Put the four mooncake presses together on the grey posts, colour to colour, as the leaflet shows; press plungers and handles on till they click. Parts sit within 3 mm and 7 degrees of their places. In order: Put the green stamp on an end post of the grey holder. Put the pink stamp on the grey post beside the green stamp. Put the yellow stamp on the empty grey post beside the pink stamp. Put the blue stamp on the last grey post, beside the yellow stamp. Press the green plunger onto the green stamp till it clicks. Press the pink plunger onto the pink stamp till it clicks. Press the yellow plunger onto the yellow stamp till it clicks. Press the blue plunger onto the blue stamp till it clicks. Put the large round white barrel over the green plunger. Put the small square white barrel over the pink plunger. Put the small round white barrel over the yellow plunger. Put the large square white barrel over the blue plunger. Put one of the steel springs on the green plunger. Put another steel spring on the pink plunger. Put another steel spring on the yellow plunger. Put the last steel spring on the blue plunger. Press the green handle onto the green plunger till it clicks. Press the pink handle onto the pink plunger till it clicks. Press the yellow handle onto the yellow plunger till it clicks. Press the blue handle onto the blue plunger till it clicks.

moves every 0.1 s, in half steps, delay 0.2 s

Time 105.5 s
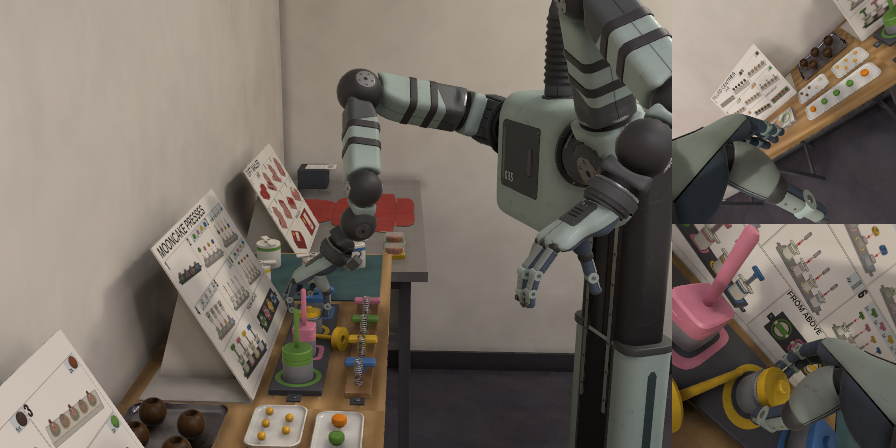C515 R484645624499600500400499509044t513508605i520564605m505565606r492533555e512544660 L567588490500600500597500524080t513510603i518411604m503411605r489410602e586497539

Rt500505500
hold
Rt500501500
Rt500507499i500496500m500496499
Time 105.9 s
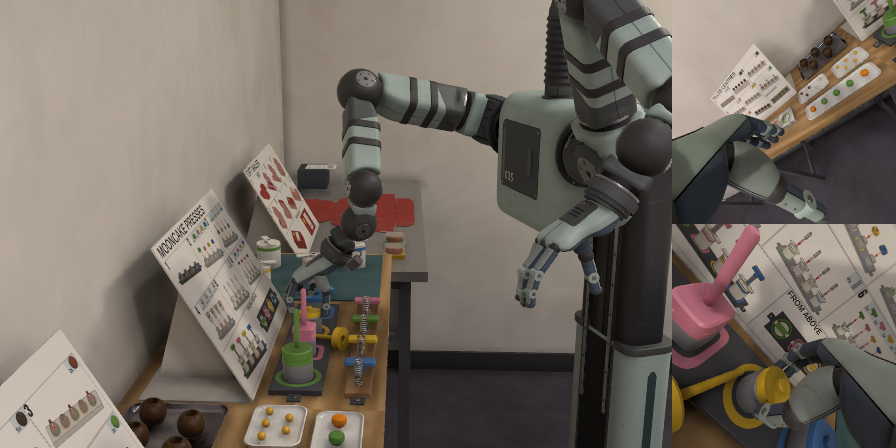C515 R484645624499600500400499509042t513512605i520567605m505567606r492533555e512544660 L567587490499600500597500524080t513510603i518411604m503411605r489410602e586497539

Rt501513498i499493499m500492498r500500498
Rt501518497i499491499m500491498
R501496502r500500497
R501494502t501518496i499491499m500491498
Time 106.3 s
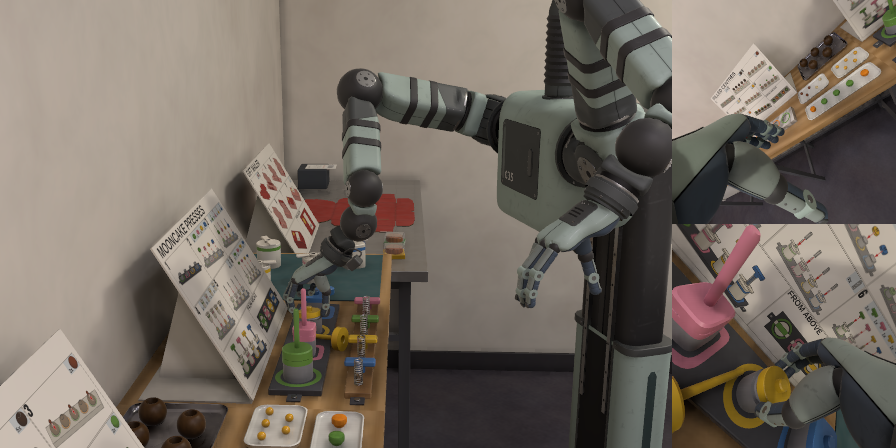C515 R484646624499600500400499509039t513514605i520565605m505565605r492533554e512544660 L567588490499600500597500524080t513510603i518411604m503411605r489410602e586497539

R501492502r500500498
R501490502r500500498
hold
Rr500500498
